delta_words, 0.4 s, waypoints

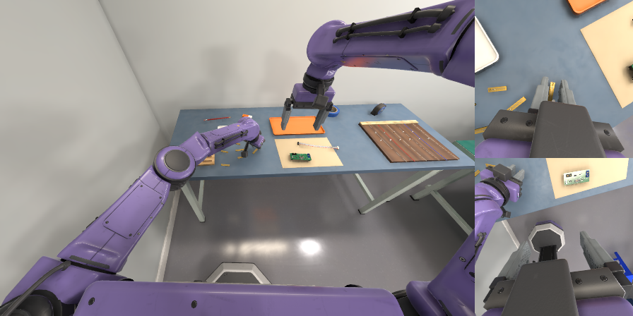R 200 323 400, 0 100 0, 100 0 -2, 94. L 100 589 563, 29 87 39, 80 0 -60, 22. Camera 623, 0 77 63, 100 0 0

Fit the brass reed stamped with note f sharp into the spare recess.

R right 0 L down 15 tipaway 0
